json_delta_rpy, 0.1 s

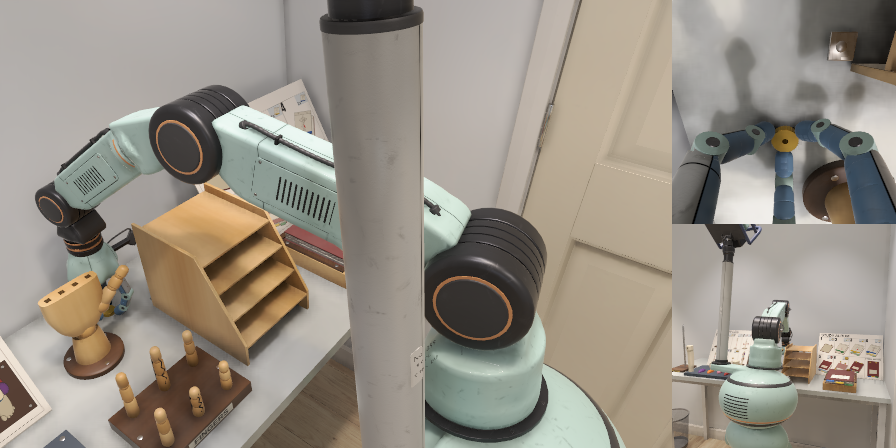R 593 233 765, 0 0 -100, -95 32 0, 23, tips 0 -18 147, 18 10 147, -17 10 147. Base. Camera -217 412 1482, 58 -57 -59, -69 -72 1

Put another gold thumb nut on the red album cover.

{"arm": {"grip": 0.05, "thumb": {"thumb_x": 0.0, "thumb_y": -0.1, "thumb_z": -1.2}, "index": {"index_x": 0.3, "index_y": 0.2, "index_z": -1.3}, "middle": {"middle_x": -0.2, "middle_y": -0.9, "middle_z": -1.2}}}
